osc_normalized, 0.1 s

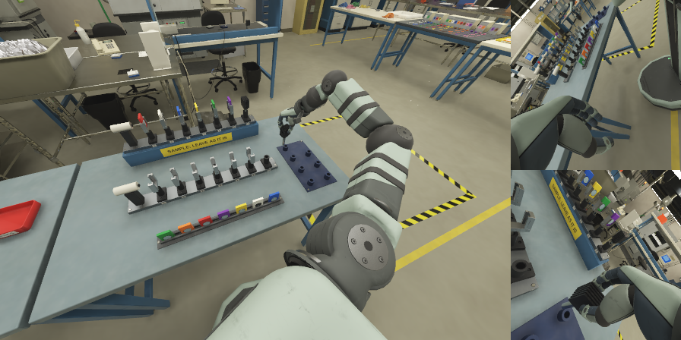R 481 -547 146, -1 -1 -100, 100 1 -1, 24, tips 13 21 104, 20 57 105, 5 57 105, -8 34 49. L 197 481 159, -8 9 -99, -61 79 12, 30, tips 13 -18 104, 17 -60 105, 3 -60 105, -11 -61 103. Base. Head -41 50. Camera 110 -51 602, 48 -42 -77, -66 -75 0

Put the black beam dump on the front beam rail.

[-0.008, 0.041, 0.019, -0.003, 0.003, 0.108, 0.78, 0.000, 0.000, 0.000, 0.000, 0.000, 0.000, 0.000, 0.000, 0.000, 0.000, 0.000, 0.000, 0.000, 0.000, 0.000, 0.000, 0.000, 0.000, 0.27, 0.000, 0.000, 0.000, 0.000, 0.000, 0.000, 0.000, 0.000, 0.000, 0.000, 0.000, 0.000, 0.000, 0.000, 0.000, 0.000, 0.000]
